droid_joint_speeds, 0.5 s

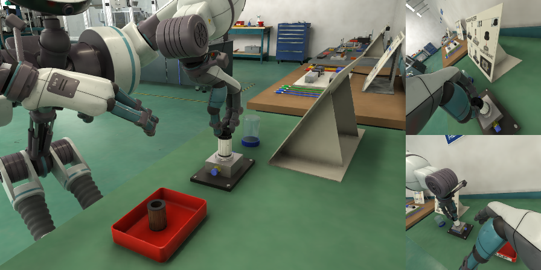R joints 149 70 -99 139 105 -36 59, 504 -43 202, -31 65 -69, 90 43 0, 119, tips 22 -14 152, 30 130 154, 6 130 154. L joints -8 142 53 127 108 -102 167, 562 217 127, 0 -1 -100, 7 -100 1, 19, tips 21 -37 153, 34 -77 154, 9 -75 153. Torso joints 278. Camera 1020 -345 393, -64 68 -37, 73 68 -2

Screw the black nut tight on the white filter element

[0.00, 0.00, 0.00, 0.00, 0.00, 0.00, 0.00, 0.00, 0.000, 0.000, 0.000, 0.000, 0.000, 0.000, 0.000, 0.000, 0.000, 0.02, -0.11, 0.05, 0.17, -0.32, 0.07, -0.46, 0.98, 0.002, -0.014, -0.003, -0.001, 0.010, -0.001, 0.000, 0.007, 0.000, -0.001]
